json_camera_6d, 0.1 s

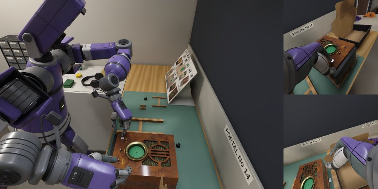R -54 178 415, 38 23 90, 83 34 -44, 17, tips 15 24 125, 15 69 126, 6 44 74, -10 40 66. L -102 165 736, -19 92 35, -83 -34 44, 14, tips 15 -26 124, 15 -68 125, 7 -44 74, -10 -40 66. Base. Camera 1641, 2 -81 -58
{"right": {"position": [-0.054, 0.178, 0.415], "rotation": [0.410, -0.910, 0.066, 0.831, 0.343, -0.438], "gripper": 0.017, "thumb": [0.015, 0.024, 0.125], "index": [0.015, 0.069, 0.126], "middle": [0.006, 0.044, 0.074], "ring": [-0.010, 0.040, 0.066]}, "left": {"position": [-0.102, 0.165, 0.736], "rotation": [-0.520, 0.204, -0.830, -0.833, -0.338, 0.438], "gripper": 0.014, "thumb": [0.015, -0.026, 0.124], "index": [0.015, -0.068, 0.125], "middle": [0.007, -0.044, 0.074], "ring": [-0.010, -0.040, 0.066]}, "base": [0.000, 0.000, 0.000]}

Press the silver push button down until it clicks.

{"right": {"position": [-0.054, 0.177, 0.415], "rotation": [0.410, -0.910, 0.066, 0.831, 0.342, -0.438], "gripper": 0.017, "thumb": [0.015, 0.024, 0.125], "index": [0.015, 0.069, 0.126], "middle": [0.006, 0.044, 0.074], "ring": [-0.010, 0.040, 0.066]}, "left": {"position": [-0.102, 0.165, 0.736], "rotation": [-0.520, 0.204, -0.829, -0.832, -0.339, 0.439], "gripper": 0.014, "thumb": [0.015, -0.028, 0.125], "index": [0.016, -0.069, 0.125], "middle": [0.007, -0.044, 0.075], "ring": [-0.010, -0.041, 0.066]}, "base": [0.000, 0.000, 0.000]}
